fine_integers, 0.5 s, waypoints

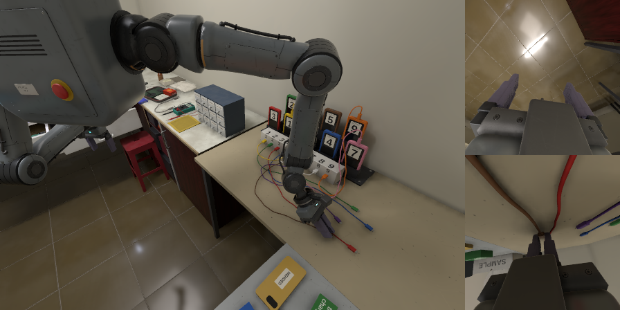R -18 -704 24, -35 -60 -72, 85 -52 3, 11. L 247 305 85, 0 0 -100, 0 -100 0, 94. Base. Camera -455 -502 672, 76 18 -62, 19 -98 -5
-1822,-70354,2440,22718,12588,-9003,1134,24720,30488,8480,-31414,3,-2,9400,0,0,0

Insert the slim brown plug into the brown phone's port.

8201,-67123,9809,25984,7602,-4274,30,24712,30452,8478,-31416,2,-1,9400,-6,3,-1
